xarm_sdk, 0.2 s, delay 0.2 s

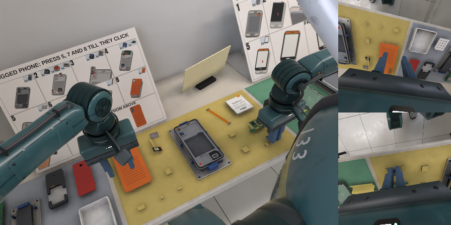R 327 -182 846, 0 0 -100, 0 100 0, 8. L 410 223 932, 0 0 -100, 9 100 0, 39. Base. Camera 39 223 1422, 66 -26 -70, -47 -87 -13
right.set_servo_cartesian([326.8, -181.9, 845.8, -180.0, 0.1, -179.8])
right.set_gripper_position(61)
left.set_servo_cartesian([410.1, 223.0, 931.9, 179.8, 0.1, 174.6])
left.set_gripper_position(298)
base.move(0.0, 0.0, 0.0)

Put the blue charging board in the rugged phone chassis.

right.set_servo_cartesian([327.0, -181.8, 848.3, -180.0, 0.0, -179.8])
right.set_gripper_position(45)
base.move(-0.1, -0.1, 0.0)
